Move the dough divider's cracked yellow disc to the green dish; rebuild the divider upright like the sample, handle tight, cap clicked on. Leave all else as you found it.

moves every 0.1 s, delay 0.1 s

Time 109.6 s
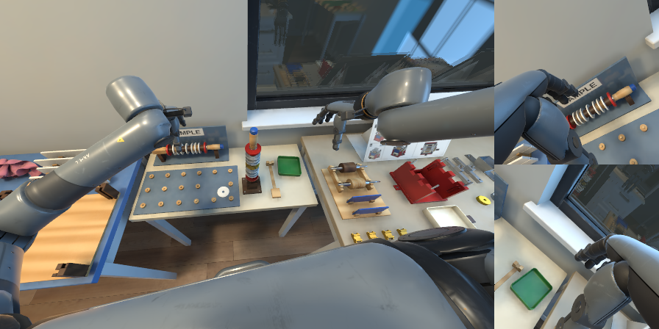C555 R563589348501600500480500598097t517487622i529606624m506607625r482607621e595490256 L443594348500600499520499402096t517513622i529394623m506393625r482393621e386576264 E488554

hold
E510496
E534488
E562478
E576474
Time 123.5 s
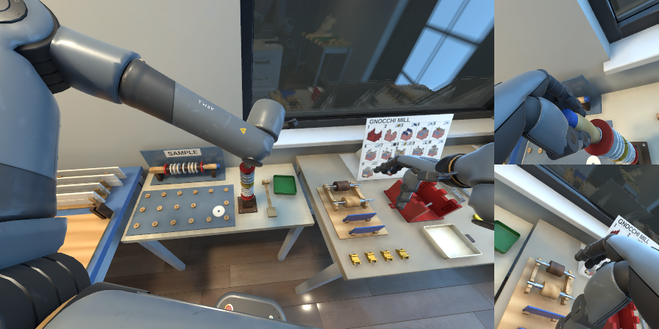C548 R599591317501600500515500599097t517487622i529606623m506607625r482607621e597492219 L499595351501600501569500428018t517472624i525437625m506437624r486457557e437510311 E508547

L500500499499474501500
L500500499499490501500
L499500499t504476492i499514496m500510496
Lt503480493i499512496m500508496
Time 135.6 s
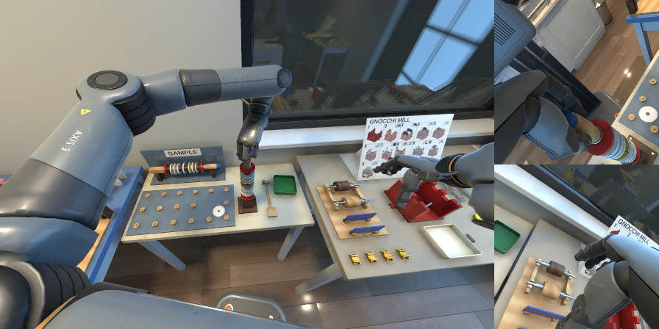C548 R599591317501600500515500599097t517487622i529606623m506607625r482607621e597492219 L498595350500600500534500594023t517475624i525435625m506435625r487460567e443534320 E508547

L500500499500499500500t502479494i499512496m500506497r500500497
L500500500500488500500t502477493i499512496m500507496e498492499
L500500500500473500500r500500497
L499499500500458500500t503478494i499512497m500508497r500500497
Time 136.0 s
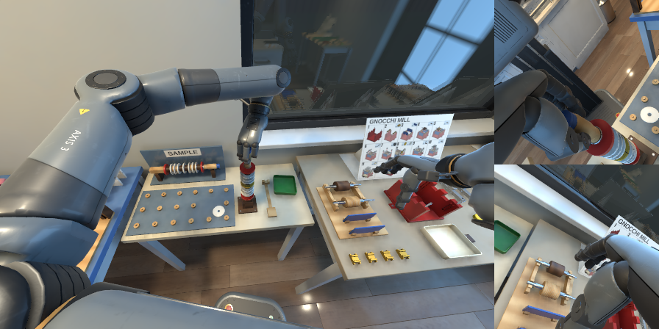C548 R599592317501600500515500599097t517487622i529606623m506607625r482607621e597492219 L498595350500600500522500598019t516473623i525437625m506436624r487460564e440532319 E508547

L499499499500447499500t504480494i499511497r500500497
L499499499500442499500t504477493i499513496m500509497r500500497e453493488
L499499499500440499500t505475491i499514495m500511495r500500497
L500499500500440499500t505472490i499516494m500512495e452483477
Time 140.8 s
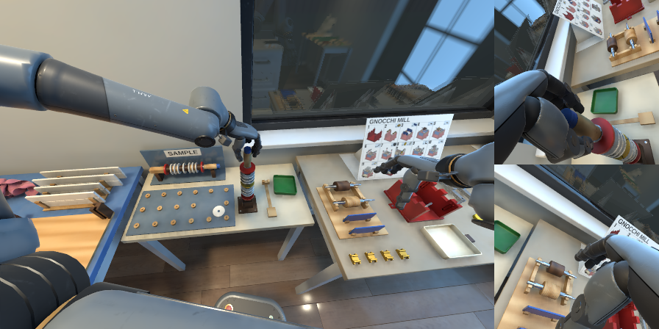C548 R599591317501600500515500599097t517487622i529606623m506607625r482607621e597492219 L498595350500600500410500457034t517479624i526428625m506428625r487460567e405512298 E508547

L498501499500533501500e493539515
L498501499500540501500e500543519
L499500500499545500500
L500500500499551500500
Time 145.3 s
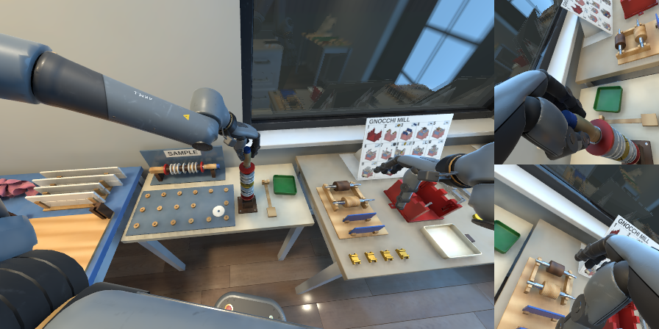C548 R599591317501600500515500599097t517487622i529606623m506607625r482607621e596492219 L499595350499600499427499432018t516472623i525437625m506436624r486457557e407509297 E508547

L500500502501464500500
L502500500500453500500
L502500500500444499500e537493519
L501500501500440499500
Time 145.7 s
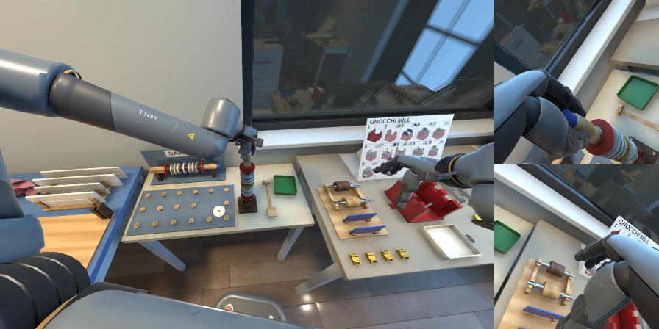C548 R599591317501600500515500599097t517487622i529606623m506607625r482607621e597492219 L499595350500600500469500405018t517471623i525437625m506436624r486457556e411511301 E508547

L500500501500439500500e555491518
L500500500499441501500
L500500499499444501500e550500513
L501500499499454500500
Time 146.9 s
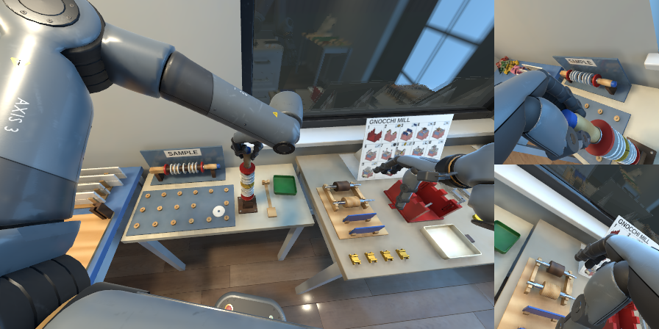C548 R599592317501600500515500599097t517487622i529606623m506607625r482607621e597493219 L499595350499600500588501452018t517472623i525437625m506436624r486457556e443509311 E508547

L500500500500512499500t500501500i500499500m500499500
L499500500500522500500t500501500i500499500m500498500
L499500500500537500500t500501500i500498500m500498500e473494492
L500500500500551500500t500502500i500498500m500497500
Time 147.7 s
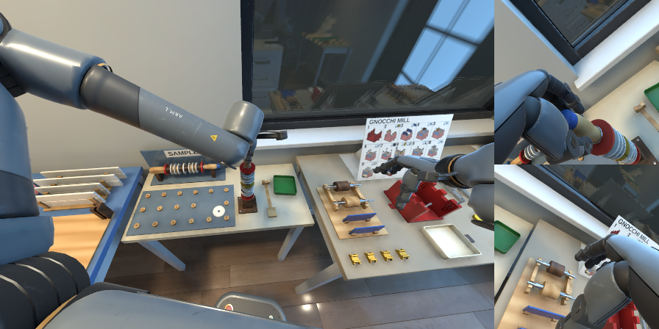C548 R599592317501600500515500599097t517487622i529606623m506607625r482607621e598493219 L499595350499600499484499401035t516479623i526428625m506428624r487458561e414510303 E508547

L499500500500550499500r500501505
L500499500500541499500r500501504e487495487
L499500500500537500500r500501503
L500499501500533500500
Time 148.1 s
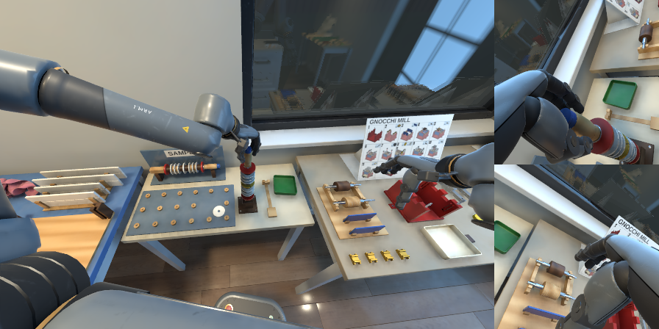C548 R599591317501600500515500599097t517487622i529606623m506607625r482607621e597492219 L499595350499600500430499428034t517478624i526428625m506428624r487459565e407510298 E508547

L500499502500529499500
L500499502500527499500e495514506
L500500500500527500500e487531510
L498500500500530501500e489540514
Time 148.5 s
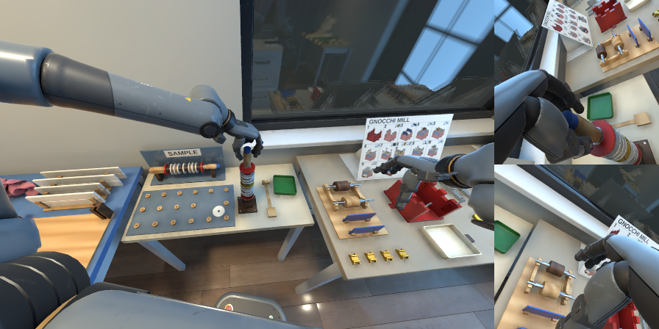C548 R599592317501600500515500599097t517487622i529606623m506607625r482607621e597493219 L498595350500600500406500465034t517478624i526428625m506428624r487460567e407510298 E508547

L498500500500537501500e495545518
L499500499500543500500
L500501499500549500500
L501500500500555501500
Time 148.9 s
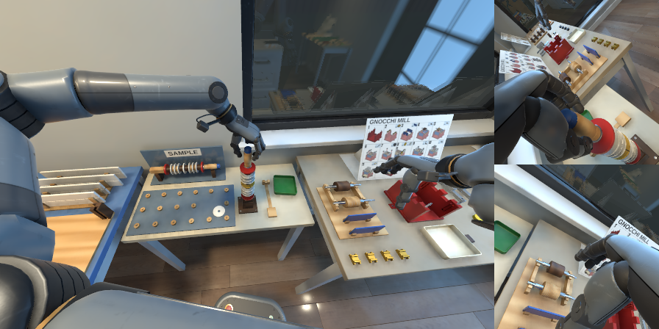C548 R599591317501600500515500599097t517487622i529606623m506607625r482607621e597493219 L498595350500600501402500522034t517478624i526428625m506428624r487460567e406527305 E508547

L501500500499558502500e545520528
L500501500499560502500e552513525
L500501500500560501500
L500500500501560501500e551502514
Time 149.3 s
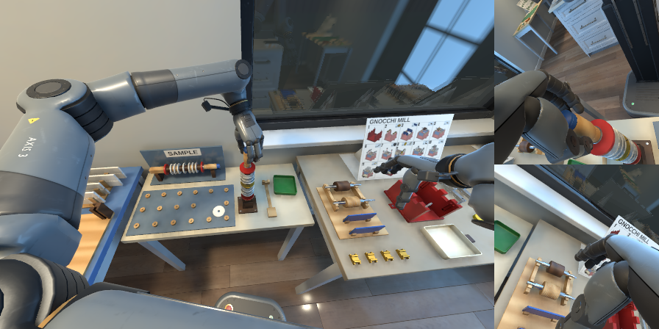C548 R599591317501600500515500599097t517487622i529606623m506607625r482607621e597492219 L498594350502600500464501593034t517478624i526428625m506428624r487460567e427537317 E508547

L500500500501556502500
L500499500501550503500e538492504
L500500500501532502500e524488501
L499499501501513502500
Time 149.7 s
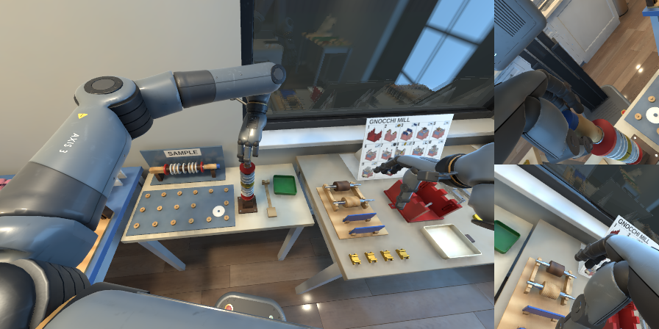C548 R599592317501600500515500599097t517487622i529606623m506607625r482607621e597492219 L498595350501600499529501596034t517478624i526428625m506428624r487460567e440536320 E508547

hold
hold
hold
hold
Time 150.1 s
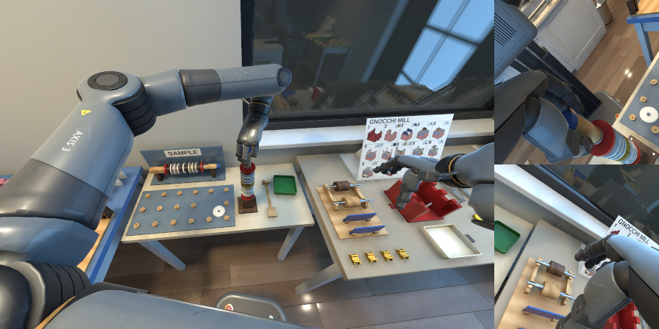C548 R599591317501600500515500599097t517487622i529606623m506607625r482607621e597492219 L498595350500600500534500594034t517478624i526428625m506428624r487460567e443534320 E508547

Lt500496500i500504500m500503500
Lt500495500i500505500m500504500
Lm500504500
Lt500496500i500505500m500504500
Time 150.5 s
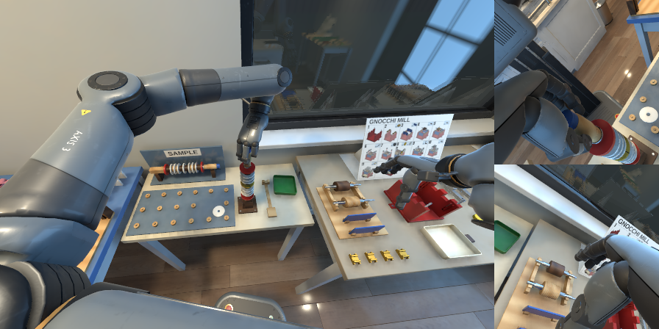C548 R599592317501600500515500599097t517487622i529606623m506607625r482607621e597492219 L498594350500600500534500594027t517475624i525432625m506431624r487460567e443534320 E508547

Lt500496500i500505500m500504500
L500500500t500501500i500505500m500505500
Lt500498500i500501500m500501500
Lt501486496i500505498m500504498r500500498
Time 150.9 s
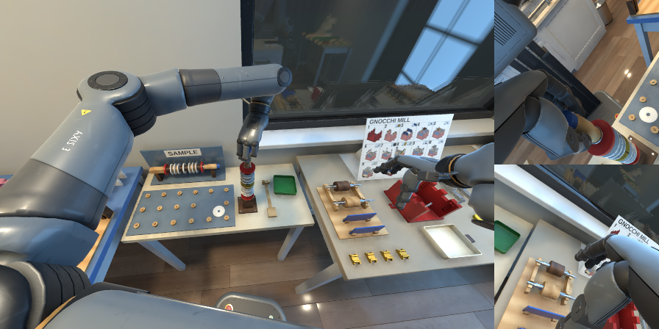C548 R599592317501600500515500599097t517487622i529606623m506607625r482607621e597492219 L498594350500600500534500594023t517475624i525436625m506435625r487460567e443534320 E508547

L500501500500496500500t503474492i499510497m500508496r500500497
L500500500500483500500t503471489i499514495m500512494
L499500500500467499500r500500497e481497498
L499500500500453499500i499515495m500514495r500500497
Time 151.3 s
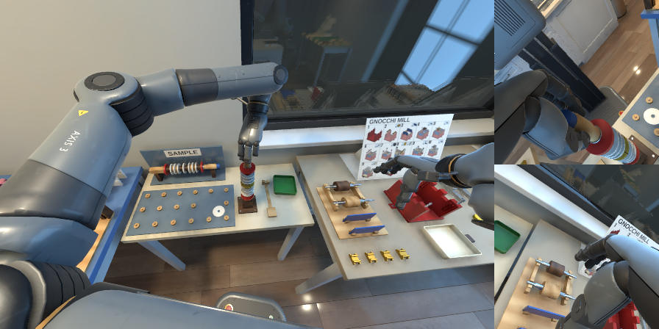C548 R599592317501600500515500599097t517487622i529606623m506607625r482607621e597492219 L498595350500600500509500600019t516471623i525436624m506435624r487460563e439533319 E508547

L499499499500444499500r500500497e458493491
L499499499500441499500r500500497
L499499500500441499500e451487481
L500500500500440499500t504473490r500499497
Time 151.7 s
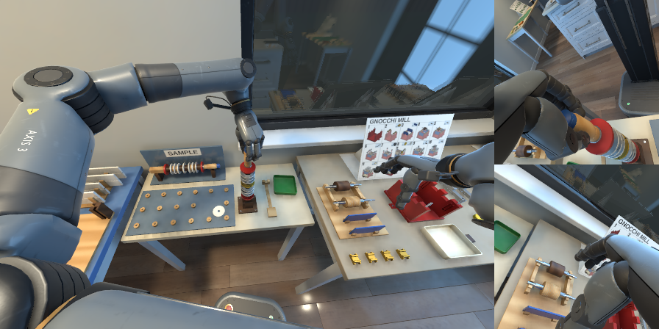C548 R599591317501600500515500599097t517487622i529606623m506607625r482607621e597492219 L498594350499600500439499579019t516471623i525436624m506435624r487460560e425531316 E508547

L501500499500441499500e459477472
L500499499500447499500
L500500500500452499500r500499499e480471475
L500500500501458499500
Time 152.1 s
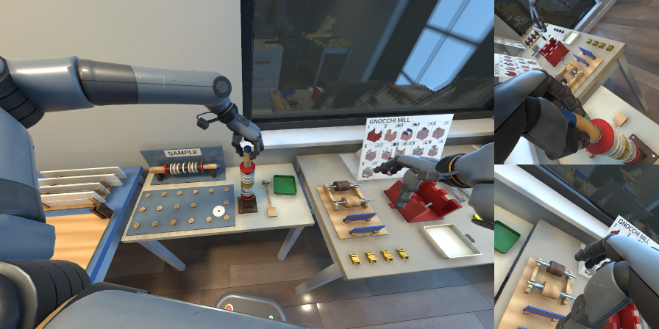C548 R599591317501600500515500599097t517487622i529606623m506607625r482607621e597492219 L498595350499600499400499499019t516471623i525436624m506435624r487459557e407519303 E508547

L501500499501467499500
L501500499501472499500
L500500500500473500500
L500500499500473500500e499493494
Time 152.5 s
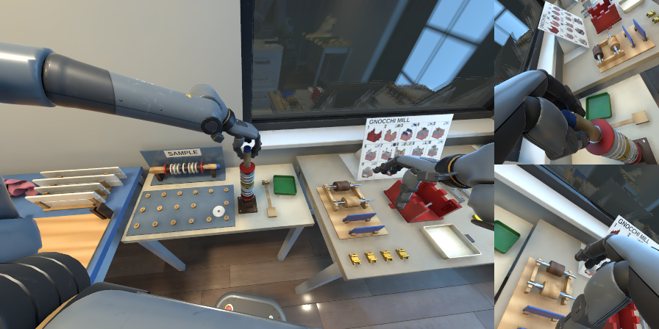C548 R599592317501600500515500599097t517487622i529606623m506607625r482607621e597493219 L498595350499600500411499455019t516471623i525436624m506435624r487458557e408508297 E508547

L500500499500470500500
L500500500500467499500
L500499501501466499500
L501500500501458499500
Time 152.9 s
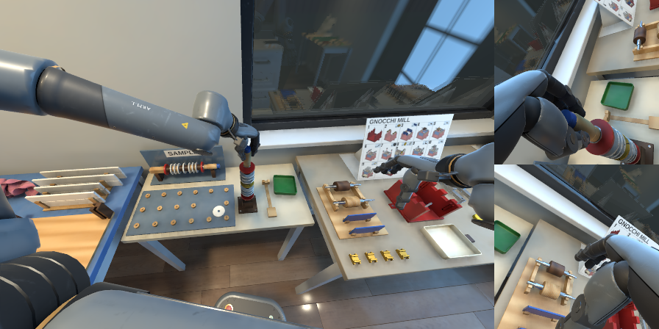C548 R599591317501600500515500599097t517487622i529606623m506607625r482607621e597492219 L498594350500600500442499419019t516471623i525436624m506435624r487458557e407511298 E508547

L502500500500448499500e527497517
L501500501500442499500
L501500501500440500500e551490520
L501500501499441500500t505473490m500514494r500499499
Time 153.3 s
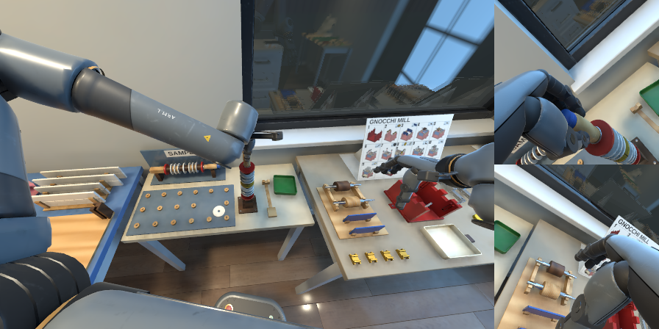C548 R599591317501600500515500599097t517487622i529606623m506607625r482607621e597492219 L498594351501600500521500402019t516471623i525436624m506435624r487458557e421509306 E508547

L500500500499441500500e555497515
L500500499499447501500
L500500498499457501500
L500500498499473501500
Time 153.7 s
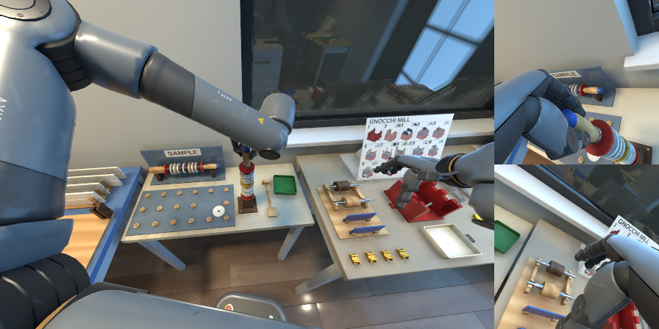C548 R599591317501600500515500599097t517487622i529606623m506607625r482607621e596492219 L498594351500600500583500445019t517471623i525436624m506435624r486457556e440509311 E508547

hold
L499500500500498500500
hold
Lt504476492i499513496m500513495
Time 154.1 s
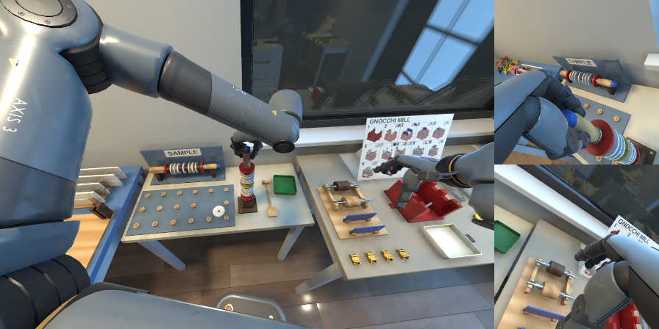C548 R599591317501600500515500599097t517487622i529606623m506607625r482607621e597492219 L498594351500600500588500453019t517471623i525436624m506435624r486457556e442510312 E508547

L500500500500501500500t502489497i500506498m500506498
L500500500500502500500t500501500i500499500m500499500
L500500500500509500500
L500500500500518500500t500501500i500498500m500498500
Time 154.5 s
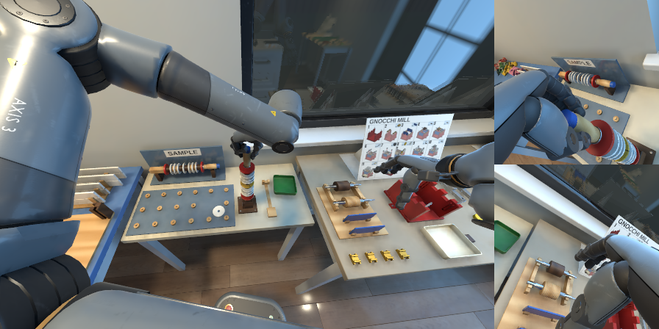C548 R599591317501600500515500599097t517487622i529606623m506607625r482607621e596492219 L498594351500600500585500447022t517473623i525434625m506434624r486457556e441510311 E508547

L499500500500533500500t500501500i500498500m500498500e477493493
L499499500500548500500t500503500i500496500m500496500
L500499499500557500500t500505500i500495500m500495500r500502504
L499500498500559500500m500497500r500503506e447505483
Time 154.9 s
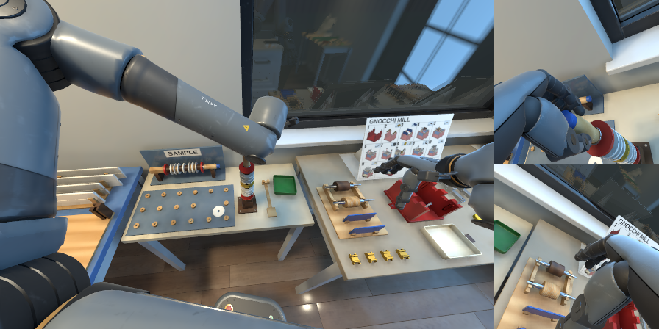C548 R599592317501600500515500599097t517487622i529606623m506607625r482607621e597492219 L498594351500600500536500407029t517476623i526431625m506430625r487458557e426508308 E508547

L499500499500560500500t500502500r500502507
L500500499500560500500r500501506e454509479
L500500499500554499500r500500505
L500499500500545499500e481498485
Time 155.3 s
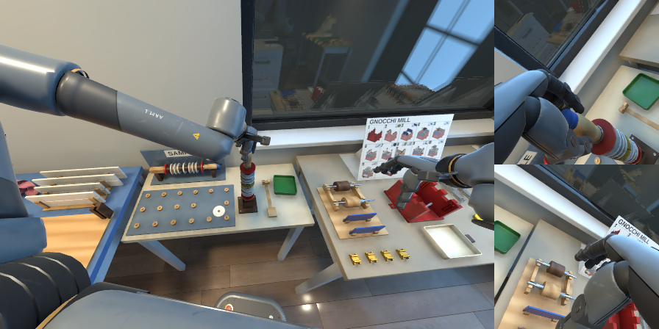C548 R599591317501600500515500599097t517487622i529606623m506607625r482607621e597492219 L499595350499600499452499412033t517478623i526428625m506428625r487460565e408512299 E508547

L499500500500539499500
L500499501500535499500e503487493
L500499502500530500500e505492499
L500498501501528500500e498509505
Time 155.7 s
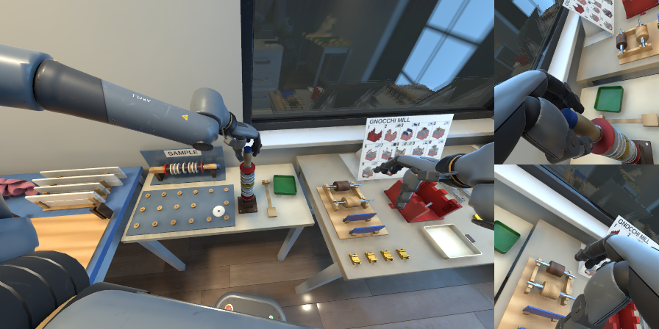C548 R599591317501600500515500599097t517487622i529606623m506607625r482607621e597492219 L498594350500600500414500449033t517478623i526428625m506428625r487460567e408508297 E508547

L500500500500528500500e490526509
L499501500500530500500e490537513
L498500500500537501500e494545518
L498500500500543501500
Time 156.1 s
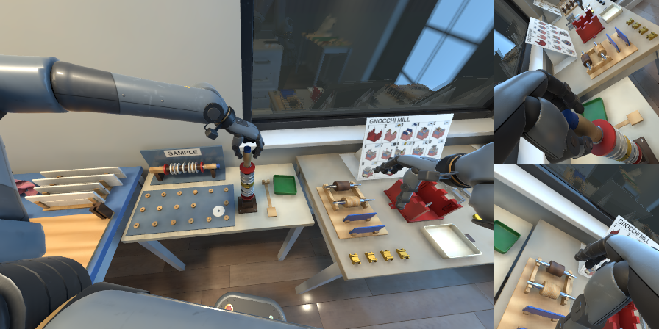C548 R599591317501600500515500599097t517487622i529606623m506607625r482607621e597492219 L498594350499600501400499493033t517478623i526428625m506428625r487460567e404522302 E508547

L500500500499550500500
L502500500499555501500
L501501500500559501500
L500501500500560501500e549515524
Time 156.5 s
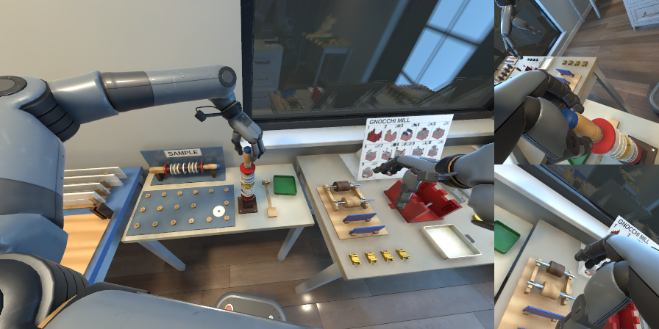C548 R599592317501600500515500599097t517487622i529606623m506607625r482607621e597493219 L498594350501600501426500567033t517478623i526428625m506428625r487460567e416535313 E508547

L500501500500560502500e554507520
L500500499500560502500e553500514
L500500499500555502500
L500499500501550502500e536494504
